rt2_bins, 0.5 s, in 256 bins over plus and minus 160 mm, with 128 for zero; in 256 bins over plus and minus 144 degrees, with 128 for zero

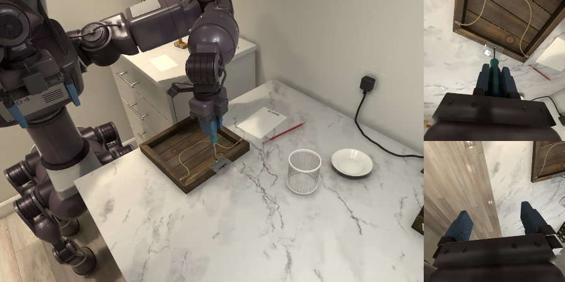R 582 14 360, 0 0 -100, 0 100 0, 94. L 650 346 168, 0 0 -100, -32 95 0, 22. Camera 1215 4 694, -65 39 -66, 58 81 -10

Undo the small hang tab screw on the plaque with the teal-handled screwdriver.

0 128 128 128 128 128 128 0 127 128 128 128 128 74 255
